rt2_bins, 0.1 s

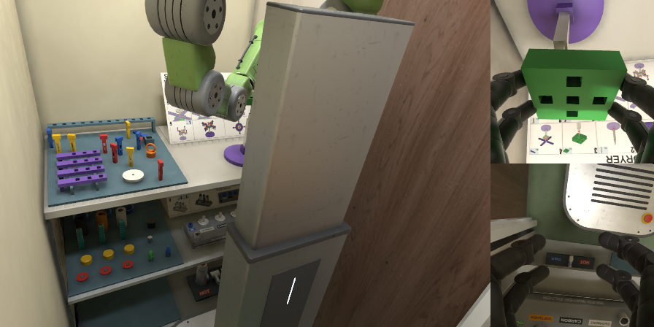R 215 -186 665, -21 0 -98, -17 99 3, 50, tips 18 -33 147, 18 33 147, -18 33 147, -18 -33 147. L 462 -186 1106, 36 -5 -93, 13 99 0, 74, tips 18 46 147, 18 -44 147, -18 -44 146, -18 46 146. Base. Camera -535 403 1469, 74 -46 -49, -46 -88 13

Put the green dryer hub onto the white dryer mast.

0 128 128 128 128 128 128 154 128 128 128 128 128 128 128 128 128 128 128 128 127 123 126 128 128 133 135 128 128 128 128 128 128 128 128 128 128 128 128 128 128 128
